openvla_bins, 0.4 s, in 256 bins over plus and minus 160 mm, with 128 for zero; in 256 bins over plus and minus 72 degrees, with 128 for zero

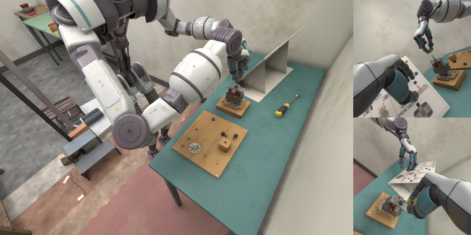R 294 -190 784, 29 71 64, 63 -64 43, 5, tips 22 40 153, 24 77 154, 9 56 79. L 375 -323 965, 31 93 21, -19 -15 97, 40, tips 21 -28 153, 30 -89 155, 6 -89 154. Base. Camera 1524, -12 -64 -76

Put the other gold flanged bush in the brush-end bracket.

129 125 137 127 126 127 0 128 128 128 128 128 128 128 128 128 128 128 128 128 128 128 88 128 128 128 128 128 128 128 128 128 128 128 128
